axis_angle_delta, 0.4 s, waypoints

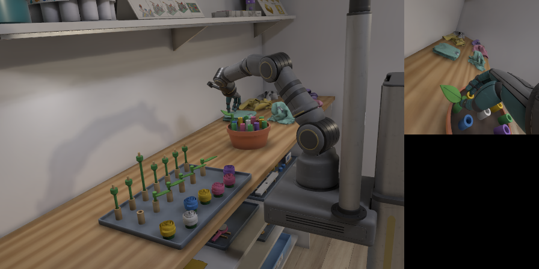R 519 -322 163, 28 -13 -95, -30 -95 5, 21, tips 13 22 105, 20 56 106, 6 56 105. Base. Camera -167 1029 524, 51 -81 -30, -85 -51 -8

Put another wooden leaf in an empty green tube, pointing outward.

position: 1.9 14.9 0.3; rotation: 0.15 0.67 0.72 14.4; gripper: 2.3; thumb: 0.0 -0.1 0.0; index: 0.0 0.1 0.0; middle: 0.0 0.1 0.0
base: 0.0 0.0 0.0
